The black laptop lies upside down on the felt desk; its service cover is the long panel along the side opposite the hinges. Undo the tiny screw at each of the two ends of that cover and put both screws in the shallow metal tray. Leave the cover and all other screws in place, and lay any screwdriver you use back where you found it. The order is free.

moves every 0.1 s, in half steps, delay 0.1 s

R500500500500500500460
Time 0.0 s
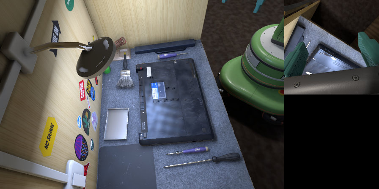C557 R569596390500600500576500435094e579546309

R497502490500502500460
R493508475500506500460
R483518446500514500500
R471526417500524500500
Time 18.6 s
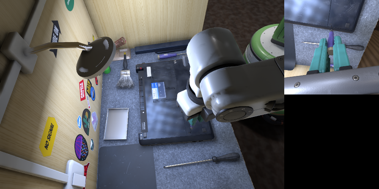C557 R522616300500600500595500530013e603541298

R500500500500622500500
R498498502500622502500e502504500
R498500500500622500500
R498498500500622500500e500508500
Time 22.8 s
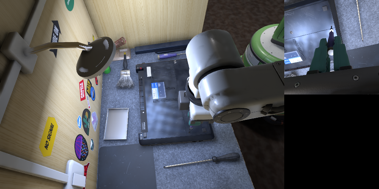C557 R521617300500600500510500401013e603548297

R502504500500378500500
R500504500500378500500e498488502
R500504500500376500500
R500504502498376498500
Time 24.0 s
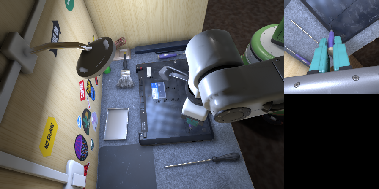C557 R521617300500600500534500594013e602541298

R500494502500482500500
R500492502500544500500
R502494500500594500500e502504498
R502500500500618500500
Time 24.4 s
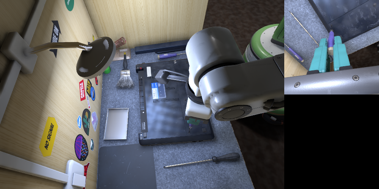C557 R521616300500600500537500593013e602540298

R500500500500622500500e502512498
R500500500500622500500
R500498500500622500500e502506500
R502498500500622500500
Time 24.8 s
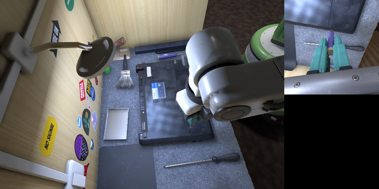C557 R521616300500600500595500530013e603543298

R500498500500622500500
R500500500500622500500e502510498
R500500498500622500500
R502500500500624500500e502508498
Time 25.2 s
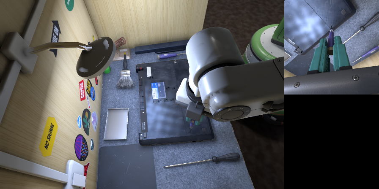C557 R521616300500600500583500444013e603545297

R502500500500624500500
R500498500500622502500e502502500
R500500500500622500500
R500498500500622500500
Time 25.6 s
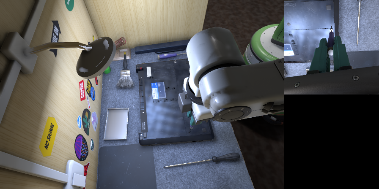C557 R521616300500600500508500400013e603547297

R498498500500622500500e498504500
R498500500500622500500
R498498500500624502500e500502500
R500500500500624502500
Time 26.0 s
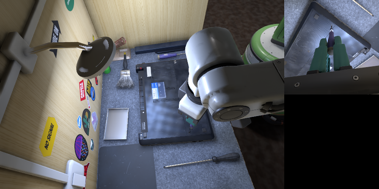C557 R521616300500600500427500431013e603548297

R502500500500622500500
R500498502500622500500e500502500
R498498502500622500500
R500498500500622500500e500502500
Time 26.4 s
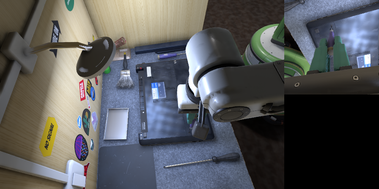C557 R521616300500600500401500514013e603550297

R500500500500622500500
R500500500500624502500e502504498
R500502502500616502500
R500500502500572500500
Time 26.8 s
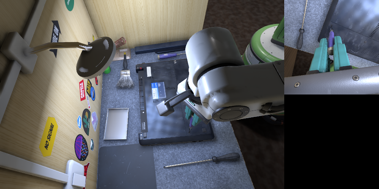C557 R521616300500600500449500586013e603551297

R500502502500528500500
hold
hold
R502504500
